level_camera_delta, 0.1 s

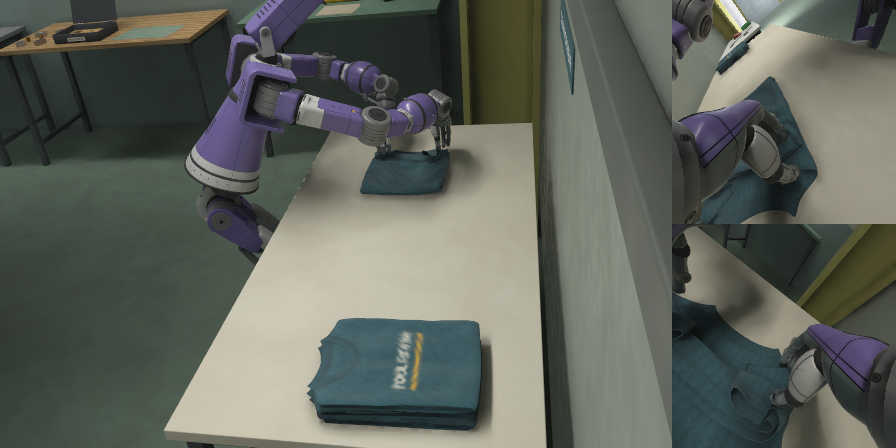R 233 1019 2240, -1 100 -5, 21 5 98, 45, tips 15 17 124, 21 77 125, 4 77 125, -13 77 122. L 38 1017 2282, 0 100 1, 21 -1 98, 45, tips 15 -17 124, 21 -77 125, 4 -77 126, -13 -77 121. Base. Camera 1858, -6 50 87, 99 13 0

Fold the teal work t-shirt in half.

R502500510504500500499t500499500i500500500m500500500r500500500 L502500510504500499499t500500500i500500500m500500499r500500500 B500500500
